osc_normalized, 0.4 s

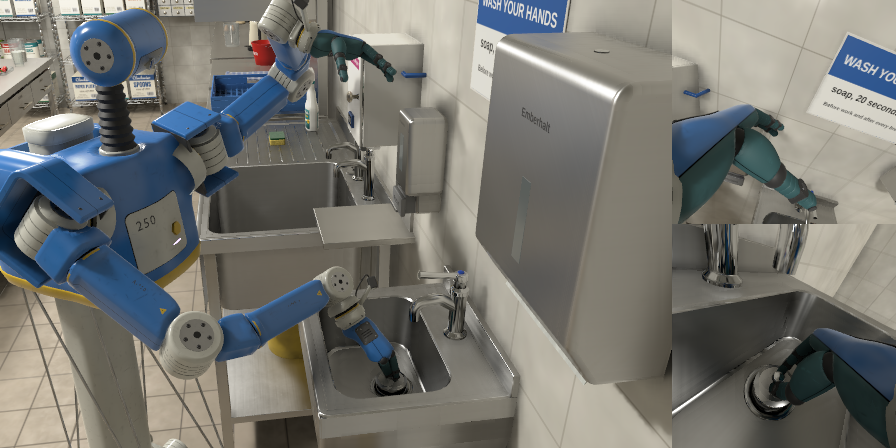R 627 87 889, 24 29 -93, 77 -63 0, 6, tips 15 32 124, 15 62 125, 7 45 63. L 488 263 1463, 72 -46 -51, -51 -86 5, 96, tips 15 12 123, 21 -106 124, 4 -106 125. Base. Camera 959 -894 1734, -38 82 -44, 91 42 0

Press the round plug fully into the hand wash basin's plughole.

[0.001, 0.000, -0.117, 0.000, 0.000, 0.000, 1.00, 0.000, 0.000, 0.000, 0.000, 0.000, 0.000, 0.000, 0.000, 0.000, 0.000, 0.000, 0.000, 0.000, 0.000, 0.000, -1.00, 0.000, 0.000, 0.000, 0.000, 0.000, 0.000, 0.000, 0.000, 0.000, 0.000, 0.000, 0.000]
